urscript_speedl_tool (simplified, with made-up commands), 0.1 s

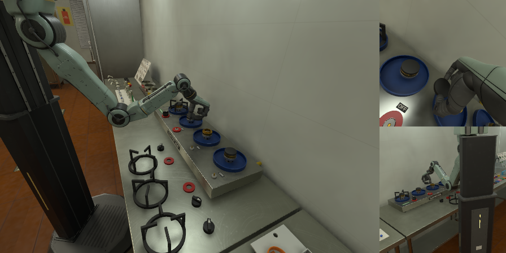R 69 441 898, 0 100 1, 87 0 49, 30, tips 21 22 132, 22 89 132, 8 54 76, -13 52 68. Base. Camera 603, 2 48 88, 100 -4 0

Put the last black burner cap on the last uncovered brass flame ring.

speedl(in_tool([-0.206, 0.021, 0.014, 0.01, 0.03, 0.10]), a=5)
rq_move(221)
set_thumb([0.000, 0.000, 0.000])
set_index([0.000, 0.000, 0.000])
set_middle([0.000, 0.000, 0.000])
set_ring([0.000, 0.000, 0.000])
set_base([0.000, 0.000, 0.00])
